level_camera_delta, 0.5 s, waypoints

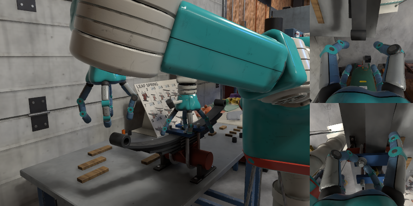R 99 229 738, 0 100 -1, -6 1 100, 22, tips 0 -18 111, 79 0 120, 0 17 111, -80 0 120. L -107 119 518, 1 100 0, 99 -1 13, 77, tips 0 45 123, 45 0 123, 0 -45 123, -45 0 123. Base. Camera 381, 0 17 98, 100 3 0

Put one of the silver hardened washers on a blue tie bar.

R500500500500500500511t500495500i509500495m500506500r491500495 L500500500500500500499t500500500i500500500m500500500r500500500
